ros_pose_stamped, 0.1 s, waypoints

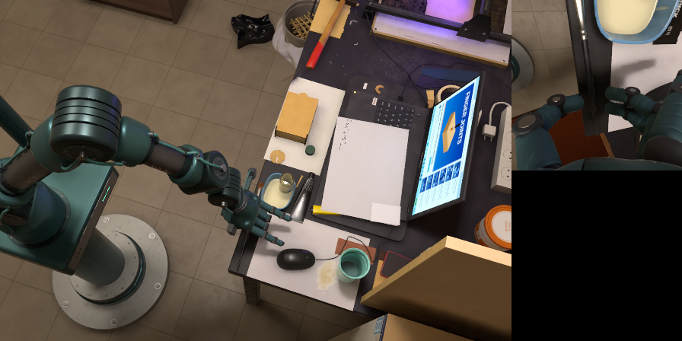R 572 159 38, 22 2 -97, 97 -1 22, 25, tips 0 -26 128, 35 99 133, 12 18 130, -12 18 130, -35 99 133. Camera 703 -186 1296, -12 36 -92, 95 30 0
pose: {position: {x: 0.5715, y: 0.1592, z: 0.0376}, orientation: {x: 0.706, y: 0.699, z: 0.087, w: 0.073}}
gripper: {position: 0.0252}
thumb: {thumb_x: 0.0000, thumb_y: -0.0256, thumb_z: 0.1284}
index: {index_x: 0.0345, index_y: 0.0987, index_z: 0.1326}
middle: {middle_x: 0.0115, middle_y: 0.0177, middle_z: 0.1304}
ring: {ring_x: -0.0115, ring_y: 0.0178, ring_z: 0.1304}
little: {little_x: -0.0345, little_y: 0.0987, little_z: 0.1326}

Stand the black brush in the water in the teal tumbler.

pose: {position: {x: 0.5724, y: 0.1563, z: 0.0236}, orientation: {x: 0.690, y: 0.716, z: 0.077, w: 0.075}}
gripper: {position: 0.0205}
thumb: {thumb_x: 0.0000, thumb_y: -0.0206, thumb_z: 0.1284}
index: {index_x: 0.0345, index_y: 0.1026, index_z: 0.1288}
middle: {middle_x: 0.0115, middle_y: 0.0184, middle_z: 0.1306}
ring: {ring_x: -0.0115, ring_y: 0.0184, ring_z: 0.1306}
little: {little_x: -0.0345, little_y: 0.1026, little_z: 0.1288}
